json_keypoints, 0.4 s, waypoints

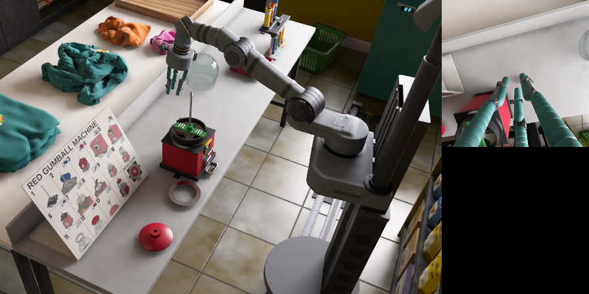R 744 -200 199, 16 -3 -99, 34 -94 8, 30. Base. Camera 247 1303 1362, 13 -72 -68, -96 -25 8
{"arm": {"points": [724.5, -196.3, 317.2, 735.1, -176.0, 196.8, 752.0, -223.3, 200.8]}, "base": [0.0, 0.0, 0.000]}

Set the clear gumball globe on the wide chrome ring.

{"arm": {"points": [723.8, -197.6, 317.6, 734.5, -176.9, 197.2, 751.5, -224.2, 201.1]}, "base": [-16.1, -94.5, -0.002]}
